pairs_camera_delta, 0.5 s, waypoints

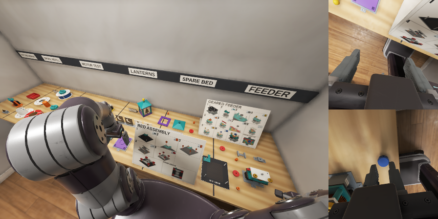R 580 492 542, 0 73 69, -29 66 -69, 24. L -245 166 573, 0 72 69, 100 6 -6, 94. Base. Camera 1586, 0 -73 -69

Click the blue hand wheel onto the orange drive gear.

R: position x=-2 y=+19 z=+19 rotation rx=+0.0 ry=+0.0 rz=+0.0 grip=+20 | L: position x=+0 y=+0 z=+0 rotation rx=+0.0 ry=+0.1 rz=-0.1 | base forward=+0 left=+0 turn_left=+0.0
